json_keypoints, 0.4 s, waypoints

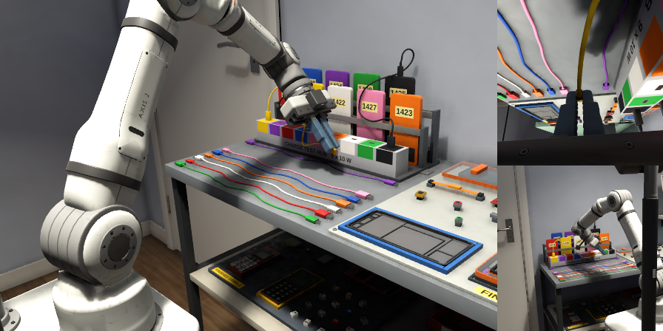R 577 -44 850, -9 -67 -73, 99 -12 -1, 6. Base. Camera -181 -621 1152, 63 70 -34, 72 -69 -7
{"arm": {"points": [588.4, 36.9, 938.2, 564.6, -42.4, 850.4, 590.3, -45.6, 850.1]}, "base": [0.0, 0.0, 0.000]}

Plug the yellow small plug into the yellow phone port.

{"arm": {"points": [602.8, 56.0, 1053.3, 587.2, 24.3, 938.2, 607.1, 22.1, 937.8]}, "base": [0.1, 0.0, 0.000]}
